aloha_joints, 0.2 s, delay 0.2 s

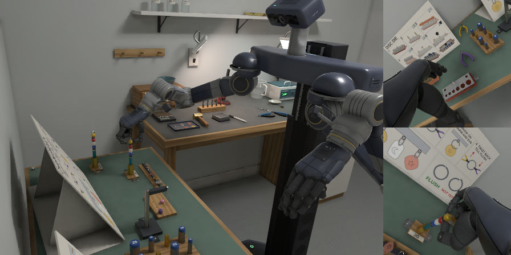R joints 51 68 -73 99 43 -75 35, 575 -218 132, 12 -3 -99, 99 8 11, 11, tips 18 28 106, 19 64 108, 7 45 65, -10 42 58, -22 42 53. L joints 87 68 -44 110 74 -103 6, 383 421 232, 0 0 -100, -100 0 0, 96, tips 15 12 123, 21 -106 124, 4 -106 125, -13 -107 122, -28 -104 102. Torso joints 537. Base. Camera 897 806 617, -46 -81 -36, -88 48 5
[1.523, 1.184, -0.764, 1.923, 1.292, -1.789, 0.099, 1.00, 0.015, 0.012, 0.123, 0.021, -0.106, 0.124, 0.004, -0.106, 0.125, -0.013, -0.107, 0.122, -0.028, -0.104, 0.102, 0.890, 1.188, -1.267, 1.730, 0.752, -1.301, 0.610, 0.12, 0.018, 0.028, 0.106, 0.019, 0.064, 0.108, 0.007, 0.045, 0.065, -0.010, 0.042, 0.058, -0.022, 0.042, 0.053, 0.537, 0.000, 0.000, 0.000]

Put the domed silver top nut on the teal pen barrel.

[1.522, 1.186, -0.763, 1.922, 1.293, -1.790, 0.099, 1.00, 0.015, 0.012, 0.123, 0.021, -0.106, 0.124, 0.004, -0.106, 0.125, -0.013, -0.107, 0.122, -0.028, -0.104, 0.102, 0.863, 1.274, -1.213, 1.702, 0.858, -1.364, 0.604, 0.12, 0.018, 0.029, 0.106, 0.018, 0.065, 0.108, 0.007, 0.044, 0.073, -0.010, 0.039, 0.063, -0.021, 0.039, 0.056, 0.536, 0.000, 0.000, 0.000]
